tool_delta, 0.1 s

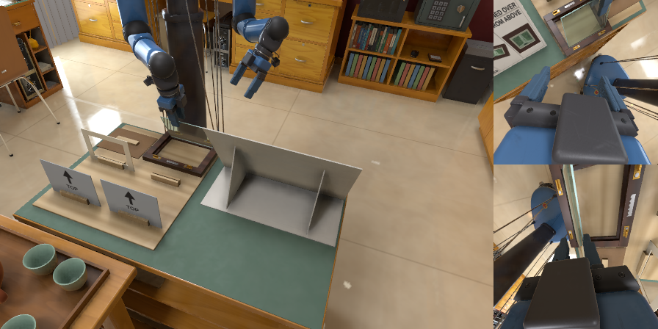R -209 641 949, 9 97 21, -34 23 -91, 30. L 8 550 1022, -49 83 -27, -49 0 87, 94. Base. Camera 772, 3 66 75, 100 -5 0

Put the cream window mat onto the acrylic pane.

R501523506499499500500 L500500500 B500500500
